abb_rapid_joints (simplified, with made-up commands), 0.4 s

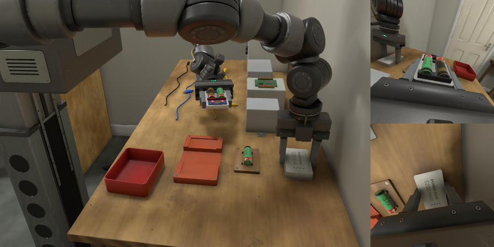R joints 93 -3 -127 50 -61 25 -118, 644 -94 864, 0 0 -100, 100 -4 0, 57. L joints 59 43 -107 112 20 14 -126, 440 23 953, 17 -98 0, -98 -17 0, 58. Torso joints 749. Base. Camera 511 -753 1308, -18 86 -47, 98 18 -4
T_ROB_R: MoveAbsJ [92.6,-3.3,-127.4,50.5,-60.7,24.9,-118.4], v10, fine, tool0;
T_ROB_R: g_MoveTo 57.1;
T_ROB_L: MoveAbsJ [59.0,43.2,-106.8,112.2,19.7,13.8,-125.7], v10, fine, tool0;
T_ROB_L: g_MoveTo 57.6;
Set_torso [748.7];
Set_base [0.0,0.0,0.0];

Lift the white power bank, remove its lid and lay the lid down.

T_ROB_R: MoveAbsJ [92.6,-3.4,-127.5,50.4,-60.7,25.0,-118.3], v10, fine, tool0;
T_ROB_R: g_MoveTo 72.1;
T_ROB_L: MoveAbsJ [59.0,43.2,-106.8,112.3,19.7,13.7,-125.7], v10, fine, tool0;
T_ROB_L: g_MoveTo 47.7;
Set_base [-0.1,0.0,0.0];
